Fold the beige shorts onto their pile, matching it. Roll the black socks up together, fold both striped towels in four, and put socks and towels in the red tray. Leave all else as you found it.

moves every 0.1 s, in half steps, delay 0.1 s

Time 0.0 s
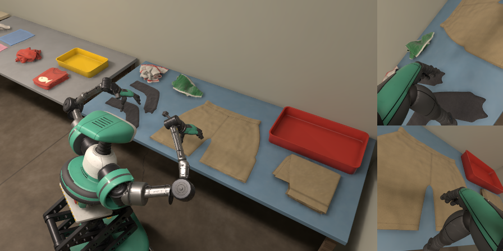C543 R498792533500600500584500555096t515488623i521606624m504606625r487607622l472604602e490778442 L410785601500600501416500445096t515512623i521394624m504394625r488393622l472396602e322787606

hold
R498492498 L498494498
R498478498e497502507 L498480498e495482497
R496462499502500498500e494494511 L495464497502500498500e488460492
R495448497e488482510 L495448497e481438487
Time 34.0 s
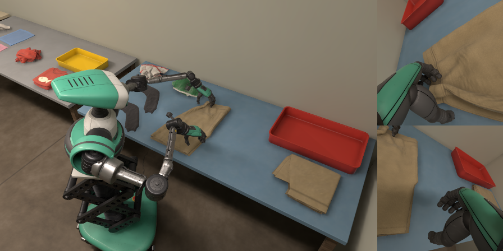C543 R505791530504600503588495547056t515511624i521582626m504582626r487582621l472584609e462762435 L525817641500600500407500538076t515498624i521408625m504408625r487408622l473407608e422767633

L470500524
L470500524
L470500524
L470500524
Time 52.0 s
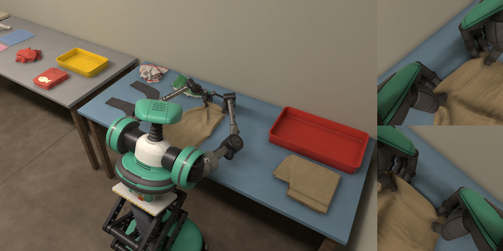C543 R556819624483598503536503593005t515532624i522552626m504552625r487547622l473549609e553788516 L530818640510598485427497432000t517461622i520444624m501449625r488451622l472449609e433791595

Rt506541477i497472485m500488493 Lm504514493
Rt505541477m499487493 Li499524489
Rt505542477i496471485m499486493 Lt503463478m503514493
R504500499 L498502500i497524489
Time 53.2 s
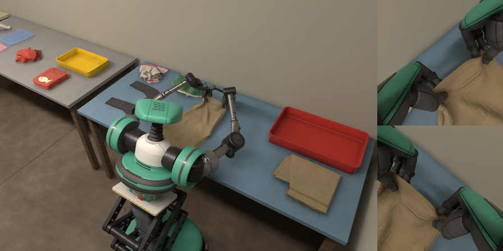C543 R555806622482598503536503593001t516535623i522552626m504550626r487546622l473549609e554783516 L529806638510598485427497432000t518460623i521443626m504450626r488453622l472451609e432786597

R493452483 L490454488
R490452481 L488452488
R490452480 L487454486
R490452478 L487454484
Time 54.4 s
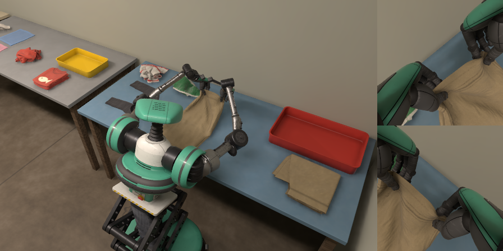C543 R550788615482598503536504593001t516535623i522552626m504550626r487546622l473549609e557776514 L524787632510598485427497432000t518460623i521443626m504450627r488453622l472451609e430779598

R488480478504500497500 L484482481504498497500
R478468461507500495500 L473468464507498495500
R470460451509500494500 L467460453509500494500
R470458449509500494500 L464458452509500494500
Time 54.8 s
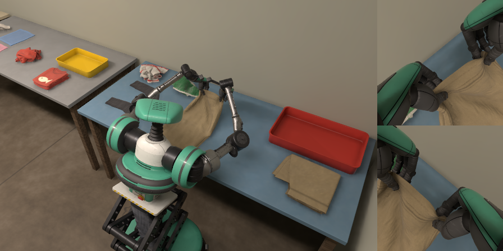C543 R548785612484599506536501593001t516535623i522552626m504550626r487546622l473549609e560777511 L522784628512598487427500431000t518460623i521443626m504450627r488453622l472451609e427780599

R470460449509500494500 L466460451509500494500e463494507
R470460451509500494500 L466460451509500494500
R468458451507500495500 L466458451509500494500
R468458449507500493500 L464460452509500494500
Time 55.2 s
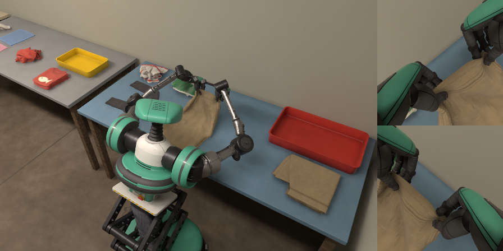C543 R542777602488599513536492593001t516535623i522552626m504550626r487546622l473549609e564777505 L516776619516599494427508432000t518460623i521443626m504450627r488453622l472451609e420780601

R468456449509500492500 L467460453509500494500
R470458451509500494500 L466458451507500495500
R470458451509500494500e511482482 L466458451507500495500m502516491
R468458449507500495500 L466458451509500494500
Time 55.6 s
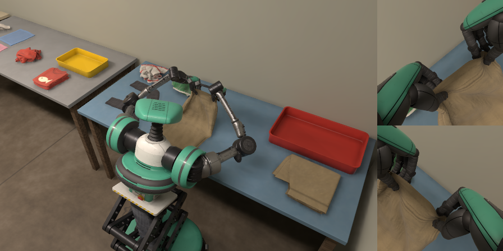C543 R535769593493598519536485592001t516535623i522553626m504551626r487546622l473549609e566776502 L509769610520598500428515432000t518460623i521443626m504450627r488453622l472451609e415778601

R468458449507500495500 L466460451509500494500
R468458451509500494500 L464458452509500494500t503462477i499527487
R468460451509500494500 L464458452509500494500
R471462455507500495500 L469462455509500496500
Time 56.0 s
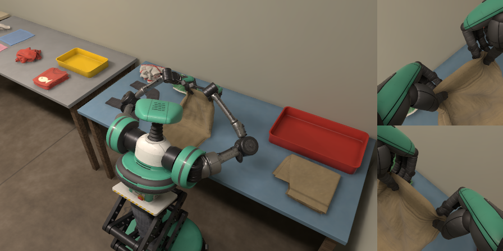C543 R529761583497597525535478591001t516536623i522553626m504551626r487546622l473549609e568772499 L503761600525597507429523433000t518459623i520443626m503451627r488453622l472451609e412776602

R482476471505500495500 L480476471
R493490487502500498500
hold
Rm501485492
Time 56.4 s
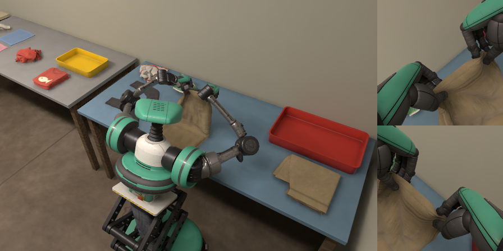C543 R525757577500596529534473590001t516536623i522553626m504551626r487546622l473549609e568770498 L499756594526596511429527434000t518459623i520443626m503451627r488453622l472451609e412774602

hold
R502494498 L498494498
R500486498t506541477e498492498 L498486498500500498500e495490497
R499474496e492484500 L497474496e497482493
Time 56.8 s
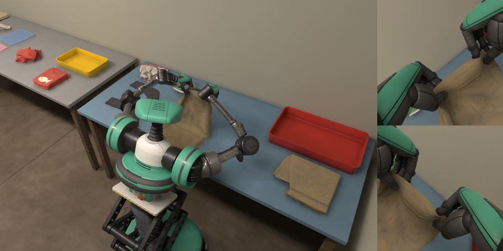C543 R525756577500596528534473590001t516536623i522553626m504551626r487546622l473549609e568770498 L499756594526596511429527434000t519459623i520443626m503451627r488453622l472451609e412774602

R497462494e487474496 L495462497502500498500e498472488
R497454494502500500500e486468492 L495454495e499464484
R499446496e484458493 L497446496e499454482
R502440498e482454493 L500440498e501450482
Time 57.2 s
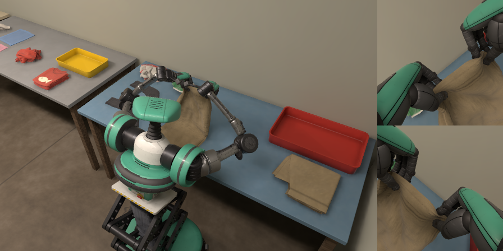C543 R525750577500596529534473590001t516536623i522553626m504551626r487546622l473549609e566765498 L498749594527596511430528435000t518459623i520443626m503451627r488453622l472451609e412769600

R502446500e482454493 L500446500e499452482
R500452500e486456490 L498450500e495454483
R500460500500500498500e488460488 L498458500e491458483
R502460500e488458488 L500458500e493458483
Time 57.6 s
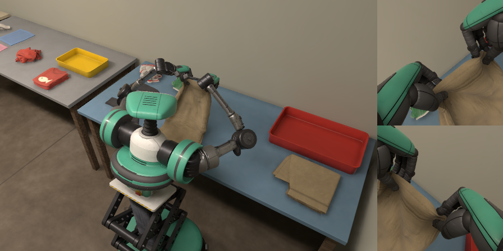C543 R524738577500596529534472590001t516536623i522553626m504551626r487546622l473549609e562756496 L498738593527596511430528435000t518459623i520443626m503451627r488453622l472451609e411759596

R502456500e488456488 L500456500e493456483
R500452498e488456488 L500454500e495454485
R500456500e488458490 L498456500e493456485
R500456500e488458490 L498456500e495456485
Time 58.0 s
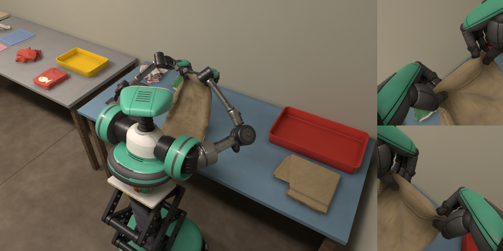C543 R525730577501596529534472590001t516536623i522553626m504551626r487546622l473549609e560747494 L498729593527596511429528435000t518459623i520443626m503451627r488453622l472451609e410750593

R502456500e488458490 L498456502e495456485
R502454500e488458490 L500454502e497454484
R502456500e488458490 L500456500e497456486
R502456500e488458492 L500454500e499456486
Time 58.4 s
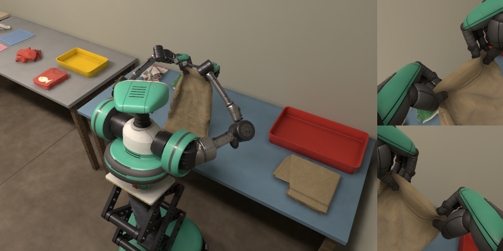C543 R525721577501596529534472590001t516536623i522553626m504551626r487546622l473549609e557739492 L498721594527596511429528435000t519459623i521443626m503451627r488453622l472451609e409741590

R502458500e489460494 L500456500e497458486
R502456502e487460496 L500454502e500456488
R500460502498500502500e487462496 L498458502e500460488
R500458500e487462496 L498458502e502460487
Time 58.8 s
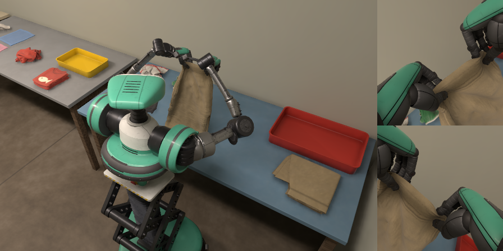C543 R525712577501596529534472590001t516536623i522553626m504551626r487546622l473549609e555731491 L499712594527596511429528435000t519459623i520443626m503451627r488453622l472451609e409733587

R502462500e489464496 L500462502500500502500e502462487
R502468500e489470494 L500468500e500468488
R502480500e489482498 L500480500e500480490
Re492496501 Le503494493
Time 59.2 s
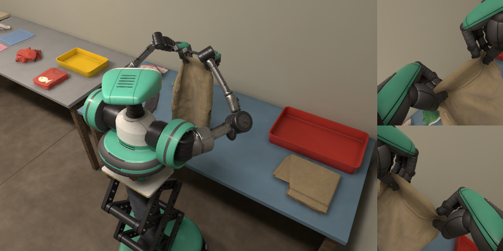C543 R525705577500596528534473590001t516536623i522553626m504551626r487546622l473549609e553724490 L499705594527596511429527435000t519459623i521443626m503451627r488453622l472451609e409725585

R500500500 L498500502
hold
hold
R500496498
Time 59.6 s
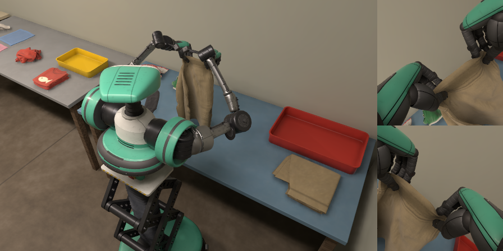C543 R525704578499596528534473590001t516536623i522553626m504551626r487546622l473549609e551724490 L499704595527596511429527435000t519459623i521443626m503451627r488453622l472451609e409725584

hold
hold
hold
hold
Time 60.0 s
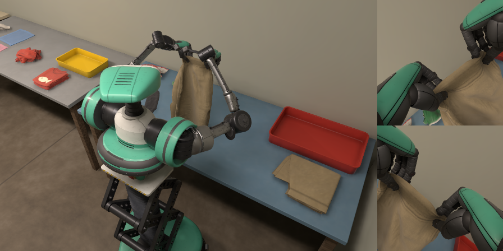C543 R525704578500596529534473590001t516536623i522553626m504551626r487546622l473549609e551724490 L499704595527596511429527435000t519459623i521443626m503451627r488453622l472451609e409725584

hold
hold
hold
hold
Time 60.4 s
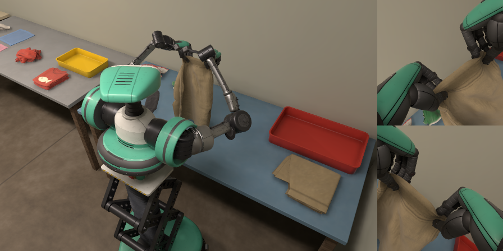C543 R525704578500596529534473590001t516536623i522553626m504551626r487546622l473549609e551724490 L499704595527596511429527435000t519459623i521443626m503451627r488453622l472451609e409725584

hold
hold
hold
hold
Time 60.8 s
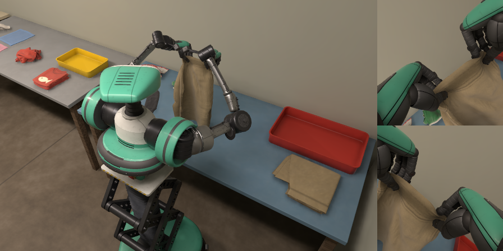C543 R525704578500596529534473590001t516536623i522553626m504551626r487546622l473549609e551724490 L499704595527596511429527435000t519459623i521443626m503451627r488453622l472451609e409725584

hold
hold
hold
hold
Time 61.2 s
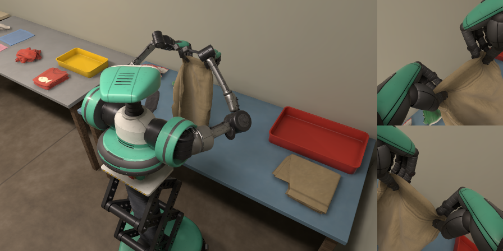C543 R525704578500596529534473590001t516536623i522553626m504551626r487546622l473549609e551724490 L499704595527596511429527435000t519459623i521443626m503451627r488453622l472451609e409725584

hold
hold
hold
hold
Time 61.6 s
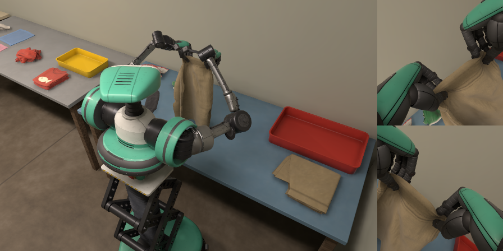C543 R525704578500596529534473590001t516536623i522553626m504551626r487546622l473549609e551724490 L499704595527596511429527435000t519459623i521443626m503451627r488453622l472451609e409725584

hold
hold
hold
hold
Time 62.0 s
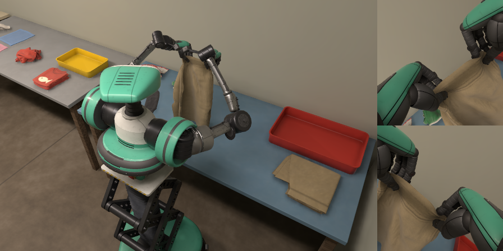C543 R525704578500596529534473590001t516536623i522553626m504551626r487546622l473549609e551724490 L499704595527596511429527435000t519459623i520443626m503451627r488453622l472451609e409725584

hold
hold
hold
hold
